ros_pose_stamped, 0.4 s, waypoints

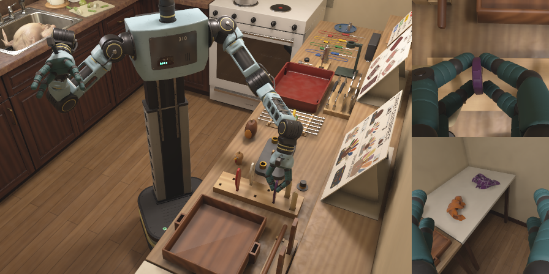R 436 -451 550, 95 -19 -24, -23 -97 -13, 112, tips 19 -66 131, 19 66 131, -19 66 131, -19 -66 131. L 669 201 109, 33 -34 -88, -73 -69 0, 3, tips 18 6 130, 19 -14 130, -19 -10 130, -19 9 130. Base. Camera 1558 -401 1168, -74 27 -62, 35 94 -1
right_pose: {position: {x: 0.4365, y: -0.4508, z: 0.5496}, orientation: {x: 0.778, y: -0.129, z: 0.614, w: 0.022}}
right_gripper: {position: 0.1117}
right_thumb: {thumb_x: 0.0186, thumb_y: -0.0658, thumb_z: 0.1312}
right_index: {index_x: 0.0186, index_y: 0.0657, index_z: 0.1312}
right_middle: {middle_x: -0.0186, middle_y: 0.0657, middle_z: 0.1312}
right_ring: {ring_x: -0.0186, ring_y: -0.0657, ring_z: 0.1312}
left_pose: {position: {x: 0.6686, y: 0.2005, z: 0.1093}, orientation: {x: 0.890, y: -0.384, z: 0.225, w: 0.095}}
left_gripper: {position: 0.0030}
left_thumb: {thumb_x: 0.0184, thumb_y: 0.0057, thumb_z: 0.1300}
left_index: {index_x: 0.0186, index_y: -0.0135, index_z: 0.1298}
left_middle: {middle_x: -0.0186, middle_y: -0.0102, middle_z: 0.1300}
left_ring: {ring_x: -0.0186, ring_y: 0.0091, ring_z: 0.1296}
base: {forward: 0.0000, left: 0.0000, turn_left: 0.000}

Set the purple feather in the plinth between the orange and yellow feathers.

right_pose: {position: {x: 0.4364, y: -0.4507, z: 0.5497}, orientation: {x: 0.778, y: -0.129, z: 0.615, w: 0.022}}
left_pose: {position: {x: 0.6615, y: 0.2004, z: 0.1696}, orientation: {x: 0.891, y: -0.384, z: 0.225, w: 0.095}}
left_gripper: {position: 0.0000}
left_thumb: {thumb_x: 0.0183, thumb_y: -0.0030, thumb_z: 0.1260}
left_index: {index_x: 0.0186, index_y: -0.0006, index_z: 0.1246}
left_middle: {middle_x: -0.0186, middle_y: 0.0033, middle_z: 0.1239}
left_ring: {ring_x: -0.0186, ring_y: -0.0029, ring_z: 0.1235}
